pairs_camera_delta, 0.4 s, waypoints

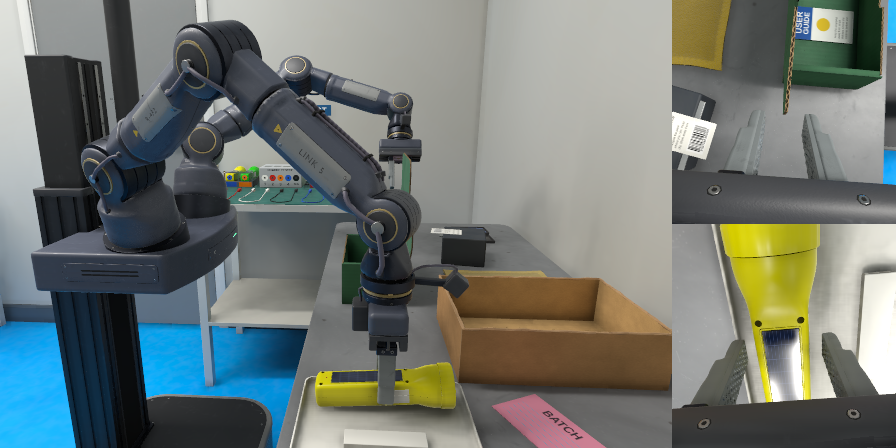R 67 211 615, 0 97 25, -7 25 -97, 59. L 169 -105 1191, -4 96 -27, -100 -2 7, 30. Camera 395, 0 -97 -24

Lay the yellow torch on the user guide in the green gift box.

R: position x=+0 y=+10 z=+4 rotation rx=+0.0 ry=+0.0 rz=+0.0 grip=-34 | L: position x=+0 y=+0 z=+0
